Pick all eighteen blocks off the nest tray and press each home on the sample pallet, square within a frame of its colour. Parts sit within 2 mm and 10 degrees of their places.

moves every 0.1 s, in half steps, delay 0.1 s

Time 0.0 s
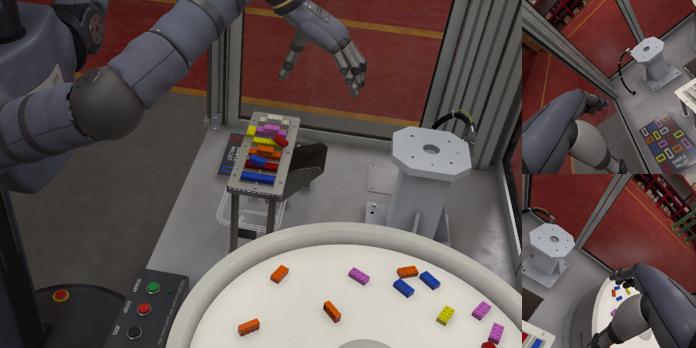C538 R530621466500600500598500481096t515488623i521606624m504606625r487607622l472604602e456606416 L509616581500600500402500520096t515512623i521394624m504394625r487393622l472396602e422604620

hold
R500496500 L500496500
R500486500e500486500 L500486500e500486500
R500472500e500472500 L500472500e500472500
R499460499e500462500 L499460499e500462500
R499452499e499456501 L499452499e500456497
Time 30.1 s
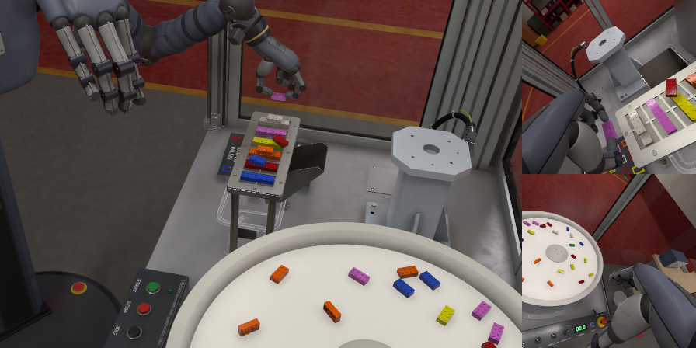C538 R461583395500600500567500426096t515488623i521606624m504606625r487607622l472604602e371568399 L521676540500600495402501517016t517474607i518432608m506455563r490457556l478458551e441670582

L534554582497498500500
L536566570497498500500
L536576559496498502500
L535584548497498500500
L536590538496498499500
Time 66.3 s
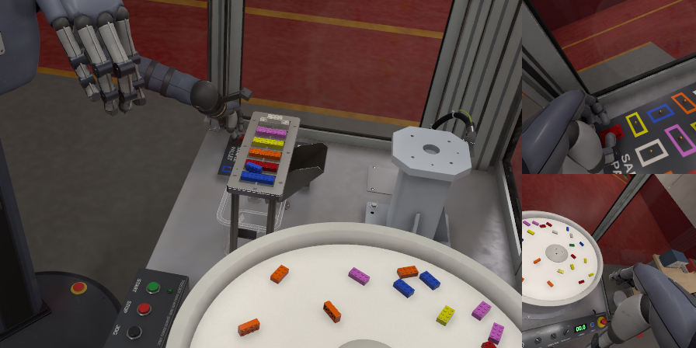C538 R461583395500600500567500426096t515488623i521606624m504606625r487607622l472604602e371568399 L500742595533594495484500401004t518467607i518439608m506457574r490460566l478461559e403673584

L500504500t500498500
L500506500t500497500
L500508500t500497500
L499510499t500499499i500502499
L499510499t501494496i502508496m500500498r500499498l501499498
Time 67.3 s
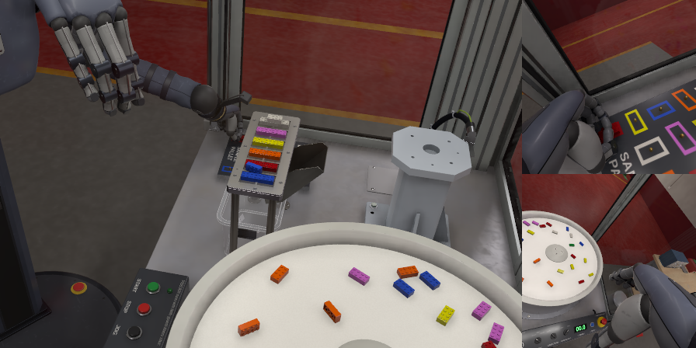C538 R460583395500600500567500426096t515488623i521606624m504606625r487607622l472604602e371568399 L500744594534594495484500401000t518460604i520449605m506457572r490460564l479461558e404674583

L499512501t500500501i500500502m500500497r500500497l501499498
Li500499502m500500497l500500498
Lt500501501m500500497r500499498l500499498
Li499497502m500499498
L500510500t499502501m500499500r500499500l500499500
L500504500t499504502i498494503m500500502r500500501l501500502e502496507
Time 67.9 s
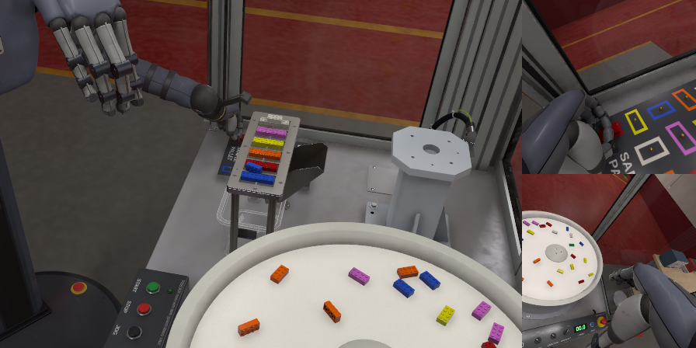C538 R460583395500600500567500426096t515488623i521606624m504606625r487607622l472604602e371568399 L500744595534594495484500401000t518460604i520449605m506456566r490459559l479460553e404674583

L500494500t499509503i498489503m500499503r500500503l500500503e500492508
L499480501t500511503i498486503m500501506r500501504l500501503e496490510
L500462500501500499500t500510502l500500503
L497438492505500491500t500505500m500501504r500500502l500500502
L491420484509498484500m500500502r500500502l500500502
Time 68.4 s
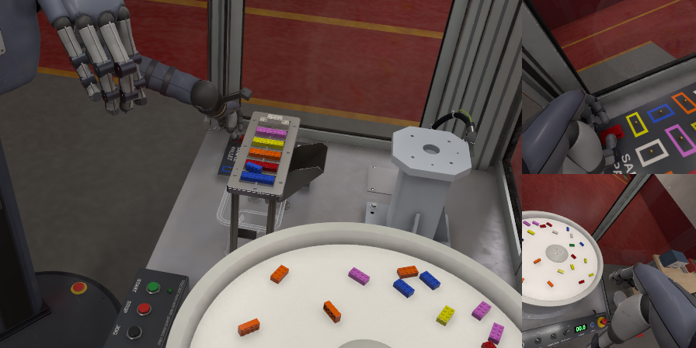C538 R461583395500600500567500426096t515488623i521606624m504606625r487607622l472604602e371568399 L500740595533594495484500401011t518471607i518434608m506457572r490460563l479460557e403672585

L489412471514494478500r500500502e461498489
L488410460518492474500r500500502e469496496
L487412445520494469500l500501501e480492504
L488416438520494469500e495490512
L488420433517494472500e506502500
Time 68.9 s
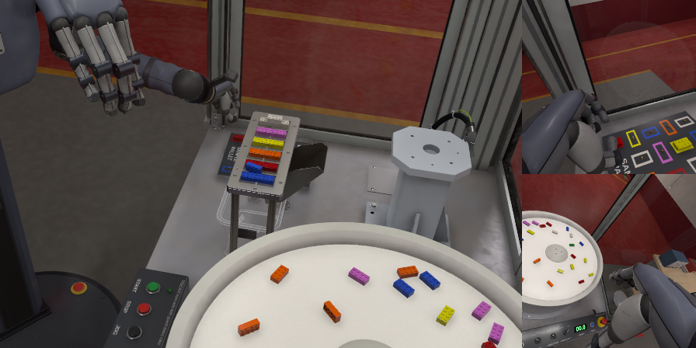C538 R461583395500600500567500426096t515488623i521606624m504606625r487607622l472604602e371568399 L497717586552585508490516402013t517473606i517433608m506457574r490460566l478460559e395671585

L490422427514496475500e508516483
L493426424510496480500e512528468
L497428422509496484500e524532465
L501432418505498488500e536534460
L507432417504500493500e544538451
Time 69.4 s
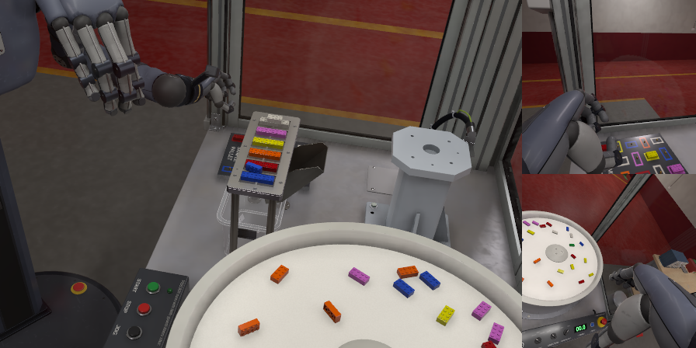C538 R461583395500600500567500426096t515488623i521606624m504606625r487607622l472604602e371568399 L495696568567571521499528404013t517473606i517433608m506457574r490460566l478461560e398675580

L513434417500502500500e552542436
L517436418496504504500e566542430
L525438418491506510500e575540411
L534440420488506516500e583536392
L544446427484508524500e596522387
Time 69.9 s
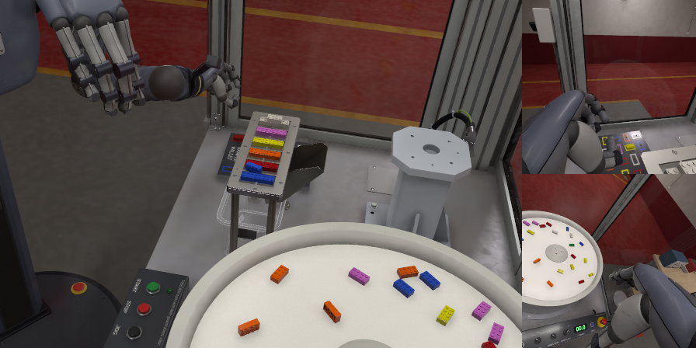C538 R461583395500600500567500426096t515488623i521606624m504606625r487607622l472604602e371568399 L499679546567572518497526404013t517473606i517433608m506457574r490460566l478461560e413686563

L552452436482510526500e594510372
L560460449480510528500e582496361
L562474458479510527500e572482369
L558492474481510524500e559478413
L549510487487508518500
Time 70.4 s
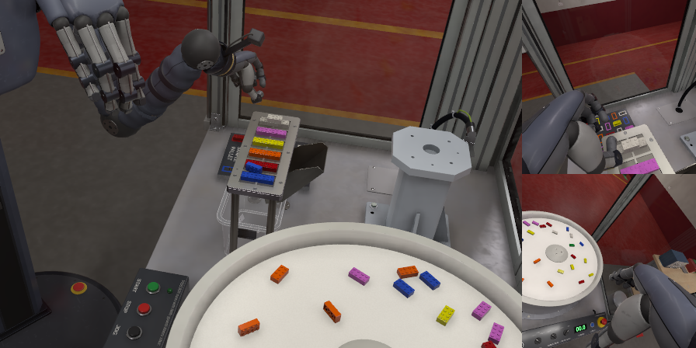C538 R461583395500600500567500426096t515488623i521606624m504606625r487607622l472604602e371568399 L512668529548588499485508401013t517473606i517433608m506457574r490460566l478461560e436687528

L530526497492504509500
L510532501
L499522501
hold
L499500499
